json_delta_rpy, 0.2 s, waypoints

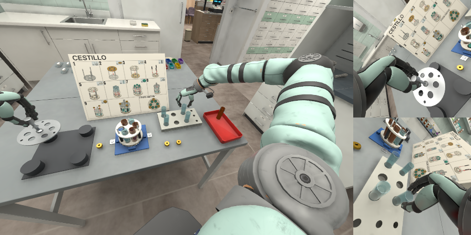R 494 -419 80, 0 0 -100, 70 71 0, 30, tips 13 18 104, 20 60 105, 5 61 105. L 571 118 202, 0 0 -100, -87 50 0, 11, tips 13 -26 104, 20 -50 106, 5 -50 105. Base. Camera 141 -53 496, 52 -47 -71, -60 -79 9

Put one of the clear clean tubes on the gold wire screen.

{"right": {"position": {"x": -1.7, "y": 1.3, "z": 0.2}, "grip": 0.27, "thumb": {"thumb_x": 0.0, "thumb_y": 4.4, "thumb_z": 0.0}, "index": {"index_x": 0.0, "index_y": -4.7, "index_z": 0.0}, "middle": {"middle_x": 0.0, "middle_y": -4.8, "middle_z": 0.0}}, "left": {"position": {"x": -0.2, "y": 0.2, "z": 0.7}, "rotation": {"roll": -0.1, "pitch": 0.0, "yaw": 0.0}, "grip": 0.00, "thumb": {"thumb_x": 0.8, "thumb_y": -9.9, "thumb_z": -2.9}, "index": {"index_x": -0.6, "index_y": 6.3, "index_z": -2.3}, "middle": {"middle_x": -0.1, "middle_y": 3.4, "middle_z": -1.3}}}
